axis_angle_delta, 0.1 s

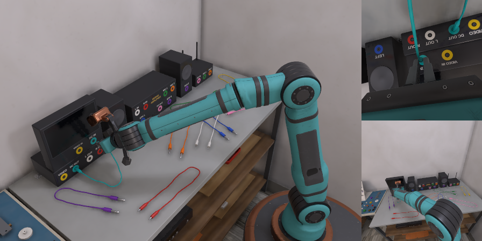R 793 401 114, 83 -5 -56, 6 100 0, 10. Camera -19 1035 955, 46 -66 -60, -83 -56 -2

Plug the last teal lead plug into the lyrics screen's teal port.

position: 1.1 -0.1 -0.5; rotation: 0.93 0.32 -0.20 0.1; gripper: 0.0
